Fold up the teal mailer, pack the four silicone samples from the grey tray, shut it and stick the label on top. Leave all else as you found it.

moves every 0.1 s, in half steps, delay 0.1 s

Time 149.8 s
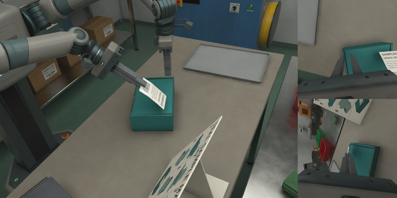C539 R485639439575565489436576508000e373576389 L506654476500600500492500400025e460578549

R504502546
R499500522502496500500
hold
hold
hold
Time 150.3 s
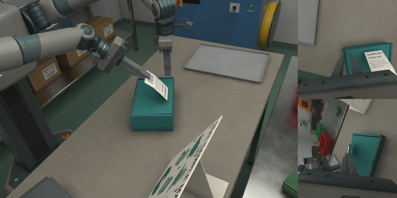C539 R488640449576565493436576505000e378578395 L506654476500600500492500400025e460578548

hold
hold
R496498498
R496498496
hold
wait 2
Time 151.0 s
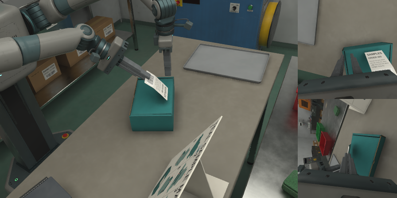C539 R488640449576565494436576505000e378578394 L506654476500600500492500400025e460578548

R494516500
R492534500 L496498496
R484544499 L491498478
R478538499 L484502455
R472534501e499516490 L478502427
R470532500 L473504406
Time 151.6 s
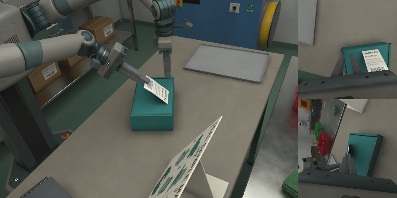C539 R486646449576565493436576505000e378582393 L505654473500600500492500400025e460579546

R472536503 L469506394
R476540503 L467508394e485516395
R482542501 L473506410e485514407
R486538501 L479506433e486512427
R490532501 L486522461
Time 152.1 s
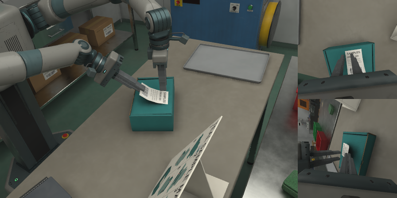C539 R481654449576565494436576505000e378586391 L500656453500600500492500400025e458581527

R494524502 L493538484
L496544496
R498506502 L498540502
hold
L496510500
